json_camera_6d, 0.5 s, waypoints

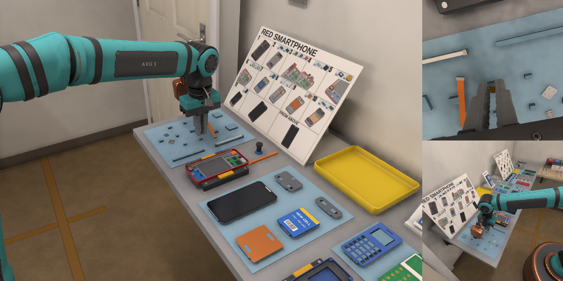R -31 -30 1019, 0 82 57, -86 29 -42, 9. Camera 594, 0 -82 -57
{"arm": {"position": [-0.031, -0.030, 1.019], "rotation": [0.508, 0.487, -0.711, -0.861, 0.289, -0.417], "gripper": 0.009}}

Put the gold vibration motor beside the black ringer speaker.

{"arm": {"position": [-0.040, 0.016, 0.929], "rotation": [0.502, 0.492, -0.711, -0.865, 0.285, -0.414], "gripper": 0.009}}
